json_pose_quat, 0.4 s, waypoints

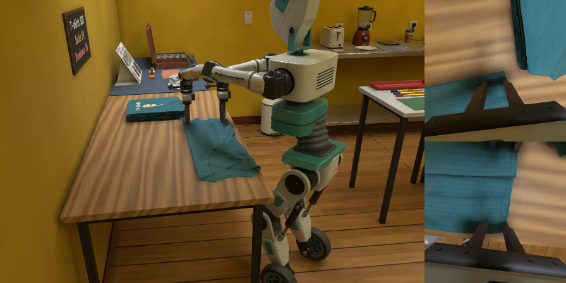R 500 7 17, 0 1 -100, 72 -69 0, 42. L 631 151 18, 0 0 -100, 72 -69 0, 43. Base. Camera -694 1481 734, 60 -69 -41, -76 -65 -2
{"right": {"position": [0.500, 0.007, 0.017], "rotation": [0.003, -0.920, -0.392, -0.003], "gripper": 0.042}, "left": {"position": [0.631, 0.151, 0.018], "rotation": [0.001, 0.920, 0.391, 0.002], "gripper": 0.043}, "base": [0.000, 0.000, 0.000]}

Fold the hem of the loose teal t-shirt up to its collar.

{"right": {"position": [0.498, 0.009, 0.013], "rotation": [0.004, -0.920, -0.392, 0.001], "gripper": 0.032}, "left": {"position": [0.628, 0.153, 0.013], "rotation": [0.001, 0.920, 0.391, 0.003], "gripper": 0.033}}
